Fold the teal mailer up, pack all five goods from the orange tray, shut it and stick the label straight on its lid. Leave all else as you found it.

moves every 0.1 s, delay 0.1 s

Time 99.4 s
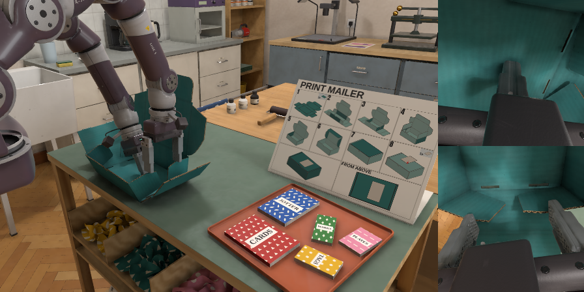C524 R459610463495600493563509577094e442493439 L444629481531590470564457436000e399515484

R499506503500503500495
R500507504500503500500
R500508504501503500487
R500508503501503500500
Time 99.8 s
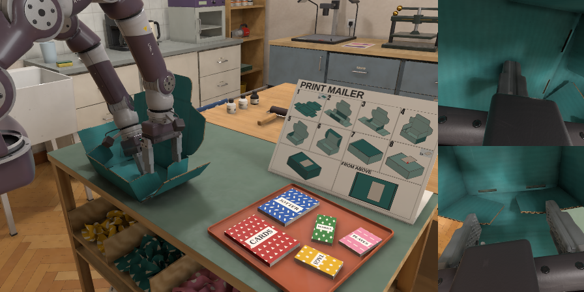C524 R459611464497600495565506575088e442493439 L444629481531590470564457436000e399515484

R499508502501503499495
R499509502501503499500
R498508502502503499497
R498509501502503499500
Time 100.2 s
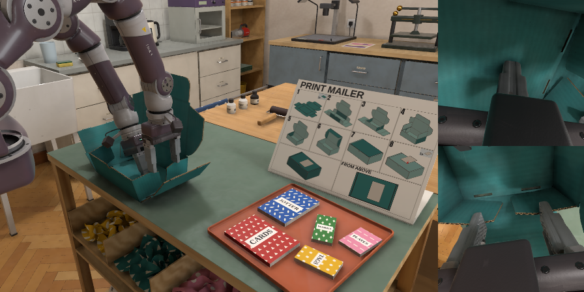C524 R460612465499600499569501573071e441493439 L444629481531590470564457436000e399515484

R498508501501504499500
R498508501500504500500
R498508500499503501493
hold
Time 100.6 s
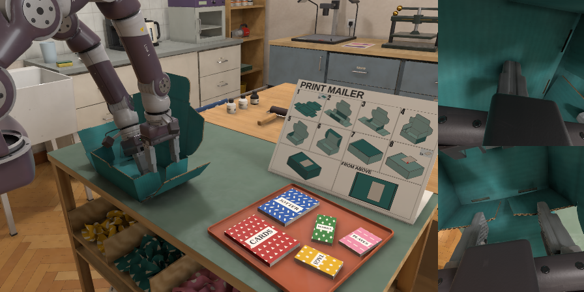C524 R459612466502600502572498569059e441493440 L444629481531590470564457436000e399515484

R500506500
hold
hold
L497498501502500503500
L495487503504500504500
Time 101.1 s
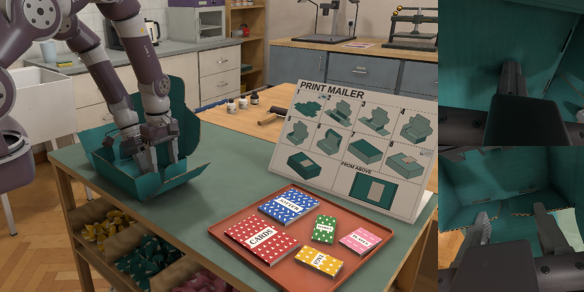C524 R459612466502600501573498569058e441493440 L444629481531590470564457436000e399514484

L490471508506500507500
L486456513509500509500
L479453520510500510500
L473457526511500511500
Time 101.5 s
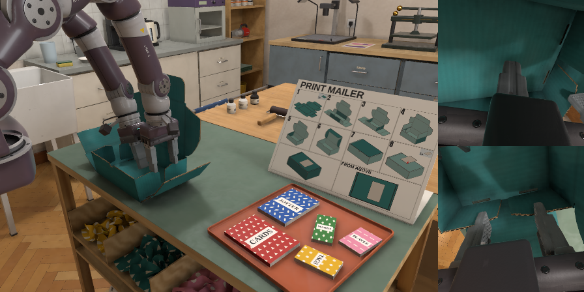C524 R459612466502600501573498569058e441493440 L439616485521596480567470432000e396498481

L466465533511500511500
L462472536510500511500
L459478537509500510500
L457482537508500509500
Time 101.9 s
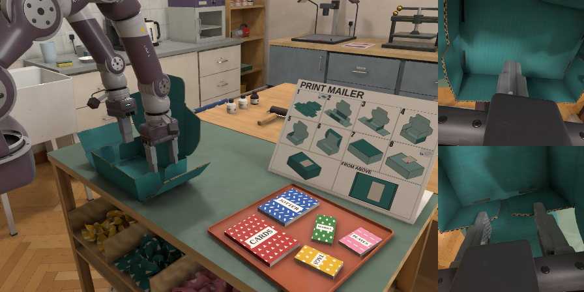C524 R459612466502600501573498569058e441493440 L427603497509599492570488430000e390488482

L453484534505500507500
L451484530503500504500
L448488527
L446493525
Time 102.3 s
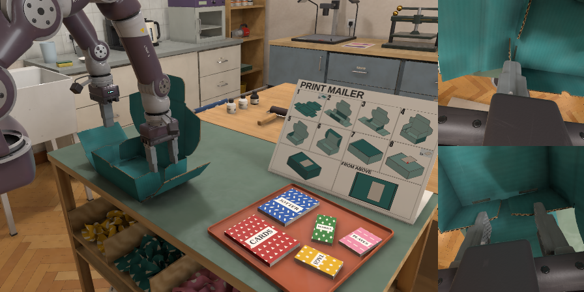C524 R459612466502600501573498569058e441493439 L408596511502600499571498429000e379480487

L447500523501500502500
L451505521
L462507516
L474505510
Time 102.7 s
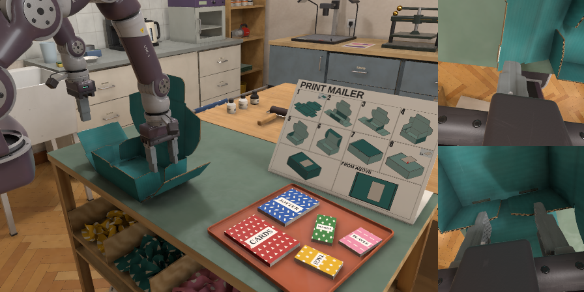C524 R459612466502600501573498569058e441493439 L385596521501600500571499429000e365477495

L487503504
hold
hold
hold
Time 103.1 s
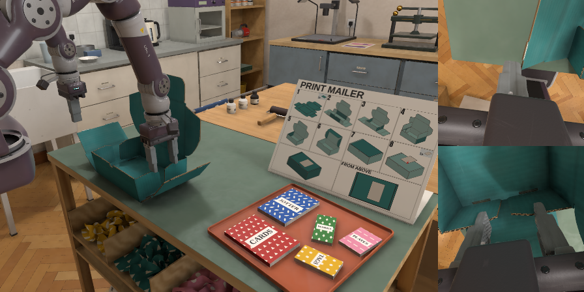C524 R459612466502600501573498569059e441493440 L380597523500600500571500429000e364478496

hold
hold
L501500500
hold
hold
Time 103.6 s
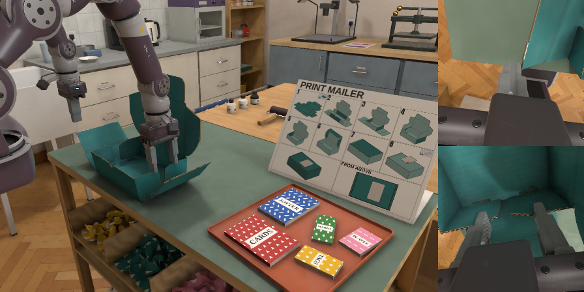C524 R459612466502600501573498569059e441493440 L380597523500600500571500429000e364478496

L501499500
hold
L501501500
L500506500
L499513501499500499500
L498523501498500498500
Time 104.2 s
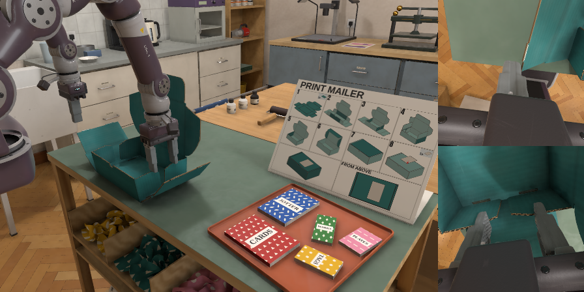C524 R459612466502600501573498569059e441493440 L380598523500600500571500429000e364478497

L499531500497500497500
L504528495496500496500
Re502505501 L509518491497500496500e507513510
L515501484498500497500
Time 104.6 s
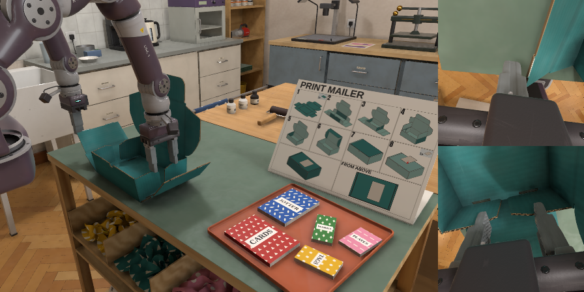C524 R459612466502600501573498569058e441493439 L381610522505600495571493429000e367488504

L519486480
L522479477501500501500
L523477476502500502500
L524478476503500503500
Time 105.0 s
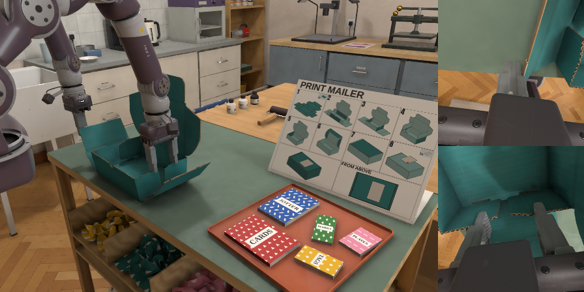C524 R459612466502600501573498569059e440493439 L388605515505600495571493430000e371481496

L523481477503501504500
L518486482503501503500
L512491488502500502500
Re504504505 L506495494e501498494
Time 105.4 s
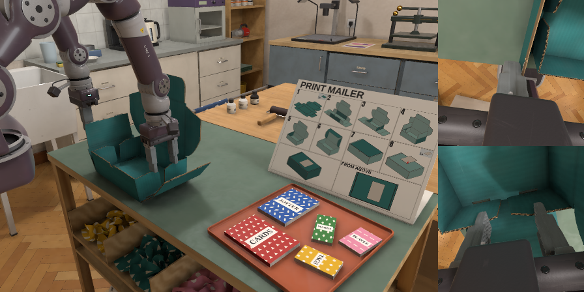C524 R459612466502600501573498569058e440493439 L396598506501600500570499429000e375477487

Le500500497
hold
hold
hold
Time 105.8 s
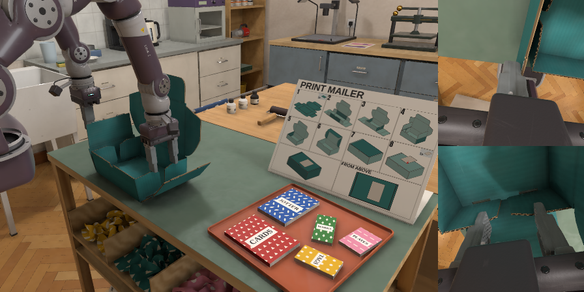C524 R459612466502600501573498569058e441492440 L397597506500600500571500429000e375477486

L503498497
L506497493
L511497488
L515498485499500501514
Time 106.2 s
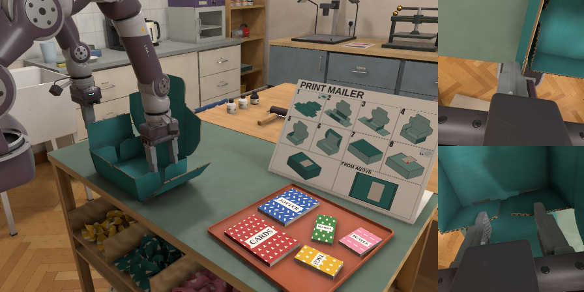C524 R459612466502600501573498569058e441492440 L399596504500600500571500429000e376476484

L517504483497500503508
L516511484495500505527
L513518487493500507500
L510521490491500508540
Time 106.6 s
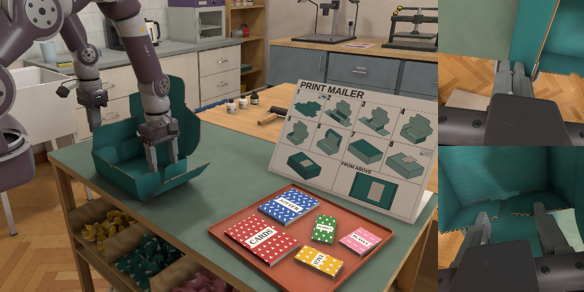C524 R459612466502600501573498569059e441492440 L405599498494600495571501429006e384481483

L507523493490500509540
L504524495490500510540
L502525498489500510540
L502525499490500510532
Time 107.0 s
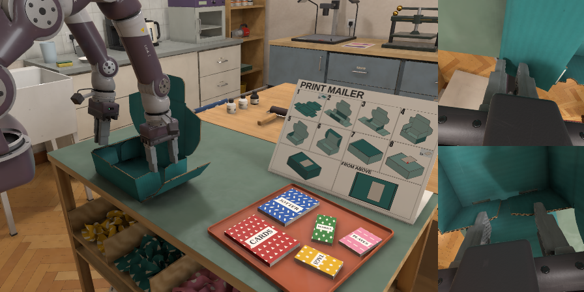C524 R459612466502600501573498569059e441492440 L407607495482597483571501429032e390491486

L501525500492500508500
L500525500494500506494
L499524501
L498521502499500501484
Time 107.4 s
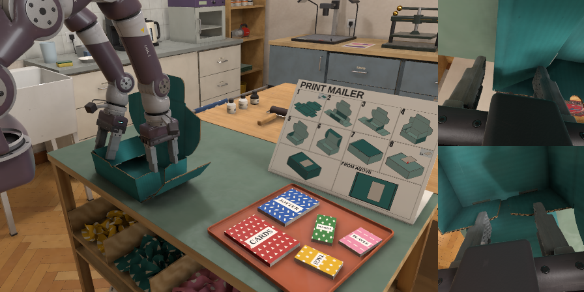C524 R459612466502600502573498569058e441492440 L408618495470591470571500429058e397508492

L496515503
L495509504501500500492
L495503504
L496500503
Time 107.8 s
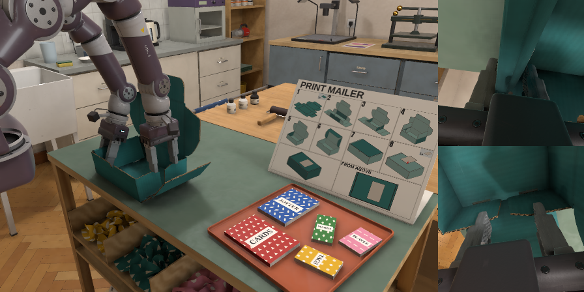C524 R459612466502600501573498569058e441492440 L407624496470591470571500429035e397511494

hold
L499499501500500500500
L500499501500500500481
hold
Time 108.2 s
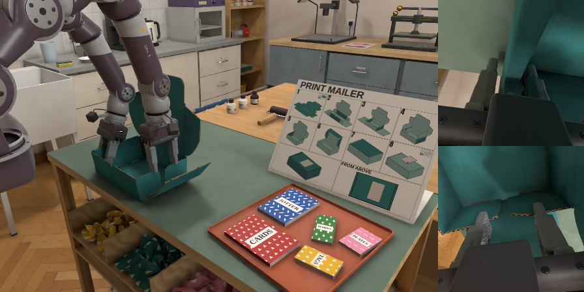C524 R459612466502600502573498569058e441492440 L406623497470591470571500429027e396511494

L499499500
hold
hold
hold
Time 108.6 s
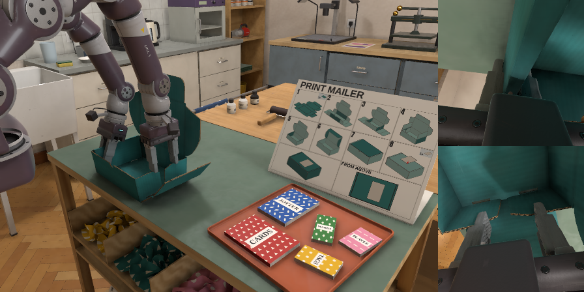C524 R459612466502600501573498569059e441492440 L406623497471591469571499429021e396511495

R499501498
R500496497499502501500
R502485492499508501500
R505474485500516501500
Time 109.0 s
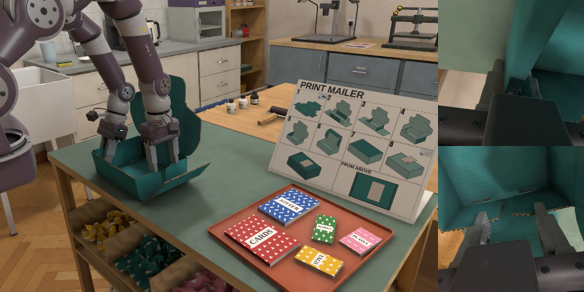C524 R460610465501600500576499565060e441490439 L406623498471590469571499429021e396511495

R508470477500529501500
R511472470500540501500
R513477465500547501500
R514481462500551500460
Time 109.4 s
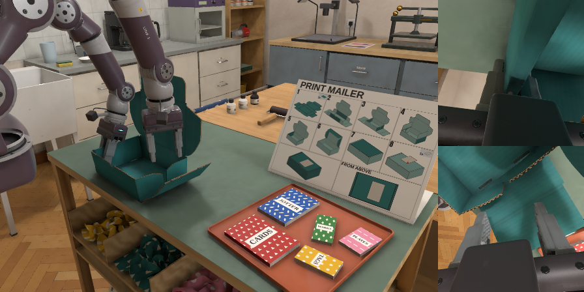C524 R464599454500600501598500519060e441480428 L406623497471591469571499429021e396510495

R514487460500553500460
R513493459500552501460
R512499458499546501481
R512502460499538500500
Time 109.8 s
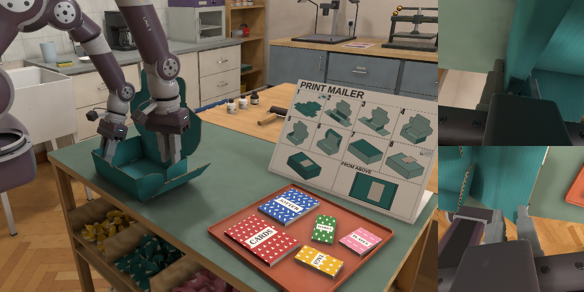C524 R469596440500600501589500455003e444476420 L406623497471590469571499429021e396510495

R510504468499525500500
R507504478499513500500
R503502488499506500500
hold
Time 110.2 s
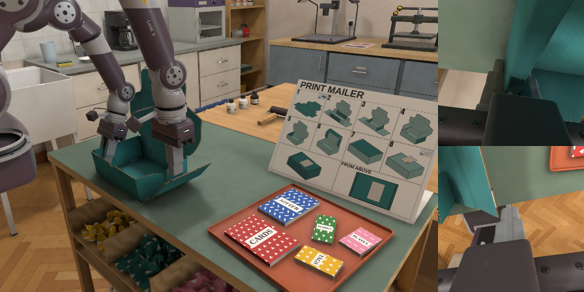C524 R473597428500600500571500430000e448476413 L406623497471590469571499429021e396510495

hold
hold
R500505499501500500500
R500512499502500501500
